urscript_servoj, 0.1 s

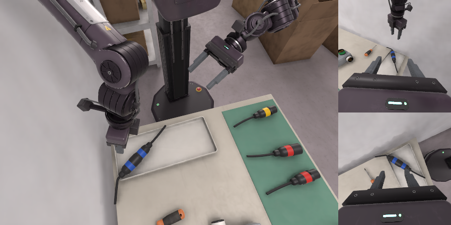R joints -43 137 25 101 -67 16 70, 484 -400 245, 0 -26 -97, -88 45 -12, 55. L joints 29 29 -40 124 -52 -19 -118, 408 -110 308, 24 -90 -37, -96 -27 5, 74. Torso joints 792. Camera 728 -309 757, -47 12 -87, 37 93 -7
servoj([-0.7430, 2.3946, 0.4372, 1.7569, -1.1734, 0.2833, 1.2298]) # right
rq_move(128) # right
servoj([0.5145, 0.5054, -0.6955, 2.1661, -0.9153, -0.3328, -2.0604]) # left
rq_move(83) # left
set_torso([0.792])

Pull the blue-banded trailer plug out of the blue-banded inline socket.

servoj([-0.7449, 2.3935, 0.4330, 1.7833, -1.1663, 0.2289, 1.1059]) # right
rq_move(141) # right
servoj([0.5574, 0.3997, -0.7859, 2.0976, -0.8901, -0.4649, -2.0683]) # left
rq_move(93) # left
